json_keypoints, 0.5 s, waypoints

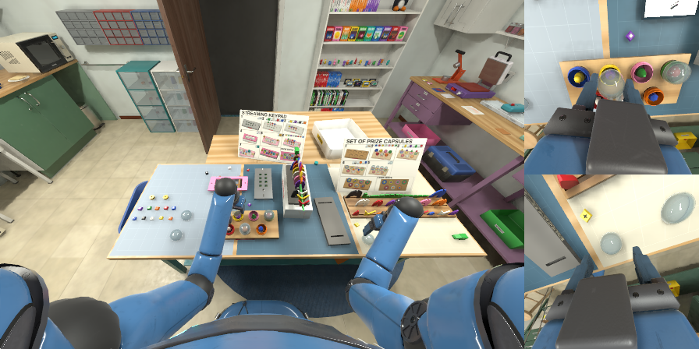R 414 -490 897, 3 -2 -100, -17 -99 1, 73. L 520 115 920, 19 -5 -98, -23 -97 0, 48. Base. Head 0 49. Camera 108 0 1630, 66 0 -75, 0 -100 0
{"right": {"points": [410.5, -487.8, 1016.9, 421.9, -444.1, 896.3, 405.9, -536.2, 897.6]}, "left": {"points": [497.0, 121.0, 1037.8, 512.2, 82.3, 920.3, 527.8, 148.2, 920.1]}, "base": [0.0, 0.0, 0.000], "head": [-0.002, 0.849]}

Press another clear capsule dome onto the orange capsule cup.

{"right": {"points": [414.9, -489.1, 955.3, 422.5, -447.3, 835.2, 407.9, -531.8, 835.5]}, "left": {"points": [497.1, 120.8, 1038.0, 512.8, 84.0, 920.4, 527.4, 146.1, 920.2]}, "base": [0.1, 0.2, 0.000], "head": [-0.005, 0.849]}
